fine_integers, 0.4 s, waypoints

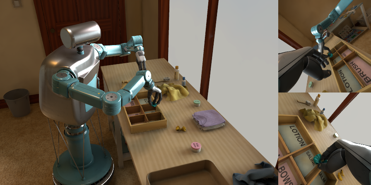R 556 1 108, -10 -12 -99, 72 67 -15, 13, tips 15 29 124, 21 53 126, 4 60 125. L 451 181 232, 8 -15 -99, -49 85 -17, 18, tips 15 -31 124, 24 -63 125, 6 -64 126. Base. Camera 757 -1301 915, -19 85 -48, 98 20 -3
55595,108,10820,-12316,-28344,2275,1297,1528,2862,12420,2063,5278,12558,381,6041,12503,45111,18057,23171,-8021,29822,-2588,1780,1520,-3067,12397,2353,-6337,12509,587,-6358,12579,0,0,0

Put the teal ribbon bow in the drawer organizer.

46167,-4022,12314,-9706,-28664,4033,47,1577,3998,12133,2017,4519,12258,402,5606,12336,45109,18060,23173,-8023,29817,-2569,1772,1548,-3033,12462,2351,-6345,12508,589,-6353,12582,2,11,5
